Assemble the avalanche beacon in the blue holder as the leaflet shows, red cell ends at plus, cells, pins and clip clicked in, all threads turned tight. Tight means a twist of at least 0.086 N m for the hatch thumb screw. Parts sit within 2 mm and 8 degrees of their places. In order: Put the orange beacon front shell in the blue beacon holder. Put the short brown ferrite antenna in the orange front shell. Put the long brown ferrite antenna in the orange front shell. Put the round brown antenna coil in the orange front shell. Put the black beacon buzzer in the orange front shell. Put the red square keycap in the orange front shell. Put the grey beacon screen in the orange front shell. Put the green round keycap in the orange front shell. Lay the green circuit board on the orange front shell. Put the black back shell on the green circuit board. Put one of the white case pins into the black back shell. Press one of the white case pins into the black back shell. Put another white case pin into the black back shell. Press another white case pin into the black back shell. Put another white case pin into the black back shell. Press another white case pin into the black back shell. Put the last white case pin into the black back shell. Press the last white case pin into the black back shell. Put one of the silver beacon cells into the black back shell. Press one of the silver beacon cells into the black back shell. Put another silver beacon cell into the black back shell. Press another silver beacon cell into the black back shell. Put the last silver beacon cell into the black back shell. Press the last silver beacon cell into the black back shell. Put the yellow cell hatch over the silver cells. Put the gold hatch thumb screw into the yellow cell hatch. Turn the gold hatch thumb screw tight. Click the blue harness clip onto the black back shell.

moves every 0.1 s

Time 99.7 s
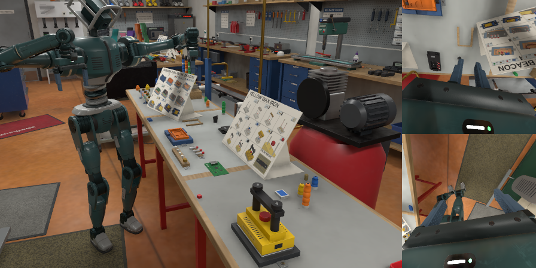C521 R362575592500600500435500424110e290544590 L489579708500600500484500599026e465543778

L500500500500500500500
hold
B499500500
B495502505
B486505513
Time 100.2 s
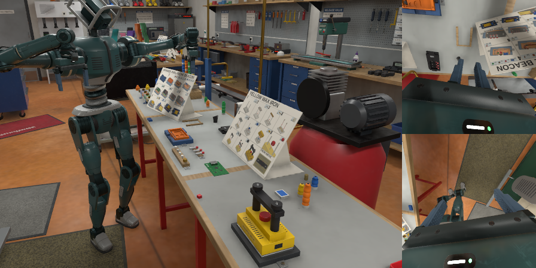C521 R362575593500600500436500423110e290544591 L488579711500600500482500598026e465543779

B475508522
B465511531
B457513539
B450515546
B444516551
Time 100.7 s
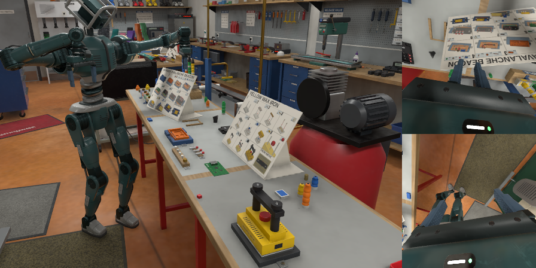C521 R366575616500600500447500415110e294544602 L474579750500600500468500595026e443543811

B440517554
B437518557
B437518557
B439517556
B440517554
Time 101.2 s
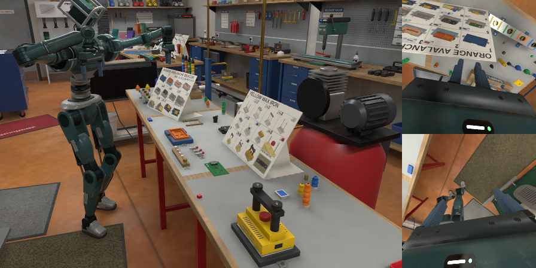C521 R365575651500600500467500406110e298544621 L441579806500600500449500586026e399543858

B445516550
L500500499 B452514544
B459512538
B468510530
B477507521
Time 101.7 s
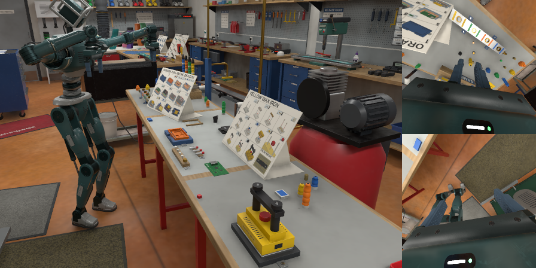C521 R360574674500600500481500402110e298544636 L412579838500600500437500577026e360543886

B487504512
hold
hold
hold
hold
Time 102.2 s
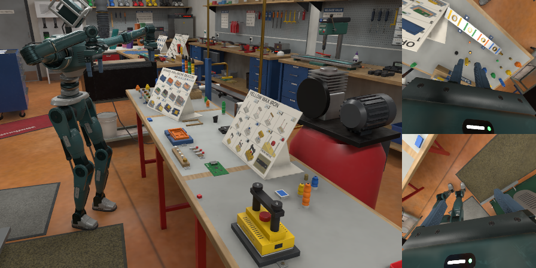C521 R360575675500600500482500402110e298544638 L410579840500600500436500577026e355543889

hold
R500501500 L500501500
R501506500e500506500 L500506500e500506500
R500514500e500514500 L500514500e500514500
R500520500e500520500 L500521500e500520500
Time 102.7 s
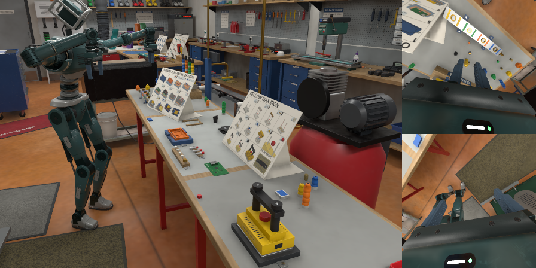C521 R359579676500600500482500402110e298547638 L410583840500600500436500577026e355546889

R500525500e499523500 L500525500e500523500
R500527500e499524500 L500526500e500524501
R500523500e499521500 L500522500e500521500
R500519500e500520500 L500520500e500520500
R500520500e500521500 L500521500e500521500
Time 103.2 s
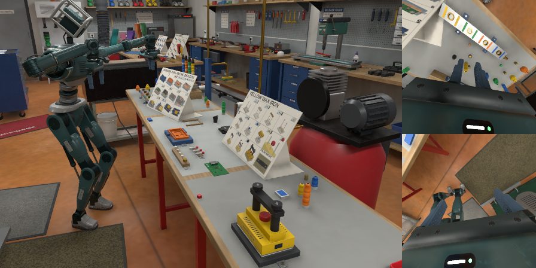C521 R359592676500600500482500402110e298559638 L410596840500600500436500577026e355558889

R500521500e500521500 L501520500e500521500
R500519500e500520500 L500519500e500520500
R500514500e501518500 L500515500e500518499
R500508500e502512500 L500508500e500511499
Le500504500
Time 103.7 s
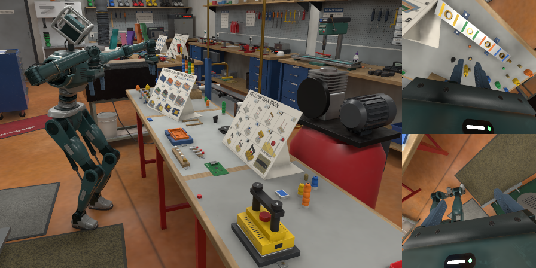C521 R360600676500600500482500402110e298569638 L410604840500600500436500577026e355568889

hold
hold
hold
L501507502
R500500500 L502516504500501500500
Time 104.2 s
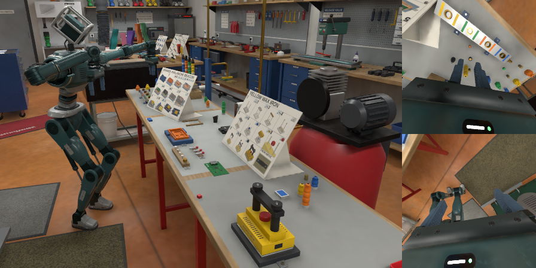C521 R359600676500600500482500402110e298569638 L410606841500600500436500577026e355568889

L503529504
L502539503
L501545502
L500549501500501500500
L500551501
